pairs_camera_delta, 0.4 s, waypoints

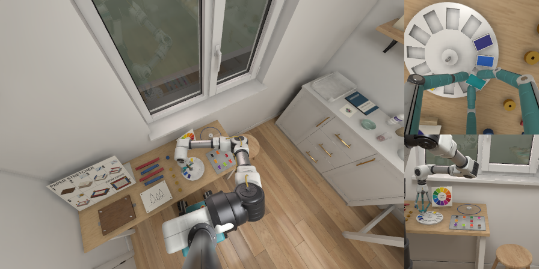R -130 261 1207, 1 47 89, -97 22 -11, 18, tips 0 -12 198, 15 8 199, -15 8 198. Base. Camera 1996, 0 -46 -89

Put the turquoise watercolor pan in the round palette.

position x=-9 y=+10 z=+14 rotation rx=-0.1 ry=+2.6 rz=+6.0 grip=-15 thumb thumb_x=+0 thumb_y=+7 thumb_z=-3 index index_x=-19 index_y=-5 index_z=-7 middle middle_x=+18 middle_y=-6 middle_z=-6 | base forward=+0 left=+0 turn_left=+0.0
